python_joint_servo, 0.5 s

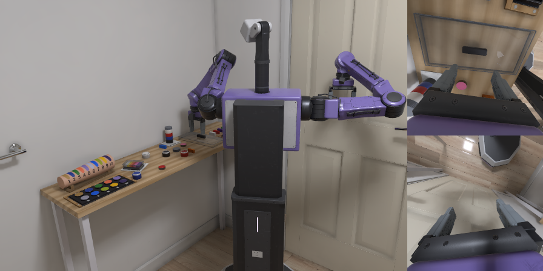R joints 78 95 135 129 -5 -151 101, 322 -368 279, 0 0 -100, 0 100 0, 94. L joints 135 -12 -36 112 63 -53 105, 433 410 75, -1 0 -100, -49 -87 0, 78. Torso joints 755. Base. Camera -1536 -129 756, 91 23 -33, 23 -97 -5
right.servo_j([1.355, 1.660, 2.350, 2.250, -0.090, -2.629, 1.770])
right.gripper.move(0.094)
left.servo_j([2.354, -0.212, -0.635, 1.953, 1.097, -0.920, 1.827])
left.gripper.move(0.078)
torso.move(0.755)
base.move(0.000, 0.000, 0.000)

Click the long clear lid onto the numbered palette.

right.servo_j([1.355, 1.660, 2.351, 2.250, -0.088, -2.631, 1.771])
left.servo_j([2.295, -0.201, -0.591, 1.820, 1.068, -0.944, 2.009])
